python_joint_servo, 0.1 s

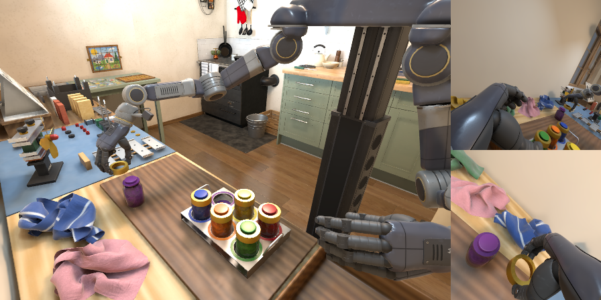R joints 45 62 -63 50 64 -56 -22, 656 -362 117, -1 -1 -100, 96 27 -1, 50, tips 15 13 124, 24 78 125, 7 78 125, -10 41 57, -21 41 52. L joints 88 22 -55 91 100 -84 -15, 434 251 237, 7 -92 -38, -95 6 -32, 76, tips 15 -1 124, 21 -93 126, 4 -92 125, -12 -92 121, -28 -94 108. Torso joints 640. Base. Camera 757 375 524, -52 -72 -47, -81 59 0
right.servo_j([0.791, 1.082, -1.093, 0.877, 1.115, -0.979, -0.379])
right.gripper.move(0.050)
right.move_thumb(0.015, 0.013, 0.124)
right.move_index(0.024, 0.078, 0.125)
right.move_middle(0.007, 0.078, 0.125)
right.move_ring(-0.010, 0.041, 0.057)
right.move_little(-0.021, 0.041, 0.052)
left.servo_j([1.541, 0.382, -0.953, 1.595, 1.747, -1.468, -0.253])
left.gripper.move(0.076)
left.move_thumb(0.015, -0.001, 0.124)
left.move_index(0.021, -0.093, 0.126)
left.move_middle(0.004, -0.092, 0.125)
left.move_ring(-0.012, -0.092, 0.121)
left.move_little(-0.028, -0.094, 0.108)
torso.move(0.640)
base.move(0.000, 0.000, 0.000)

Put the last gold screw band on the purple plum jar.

right.servo_j([0.702, 1.147, -1.069, 0.868, 1.222, -1.143, -0.565])
right.gripper.move(0.036)
right.move_thumb(0.017, 0.048, 0.115)
right.move_index(0.022, 0.059, 0.122)
right.move_middle(0.006, 0.059, 0.119)
right.move_ring(-0.010, 0.042, 0.056)
right.move_little(-0.021, 0.042, 0.050)
left.servo_j([1.540, 0.383, -0.953, 1.595, 1.747, -1.467, -0.253])
left.gripper.move(0.077)
left.move_index(0.021, -0.093, 0.125)
left.move_little(-0.028, -0.095, 0.107)
